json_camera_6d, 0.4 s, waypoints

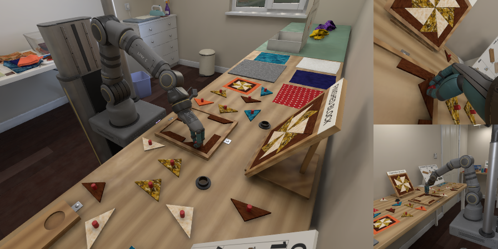R 33 59 636, 8 81 58, 53 46 -71, 6, tips 13 28 105, 18 48 106, 3 46 105. Base. Camera 462, -5 -79 -60
{"arm": {"position": [0.033, 0.059, 0.636], "rotation": [0.847, -0.360, 0.391, 0.526, 0.464, -0.713], "gripper": 0.006, "thumb": [0.013, 0.028, 0.105], "index": [0.018, 0.048, 0.106], "middle": [0.003, 0.046, 0.105]}, "base": [0.000, 0.000, 0.000]}

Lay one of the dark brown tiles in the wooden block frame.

{"arm": {"position": [0.031, 0.047, 0.626], "rotation": [0.847, -0.359, 0.391, 0.526, 0.464, -0.713], "gripper": 0.013, "thumb": [0.013, 0.025, 0.105], "index": [0.018, 0.052, 0.106], "middle": [0.003, 0.051, 0.105]}, "base": [0.000, 0.000, 0.000]}
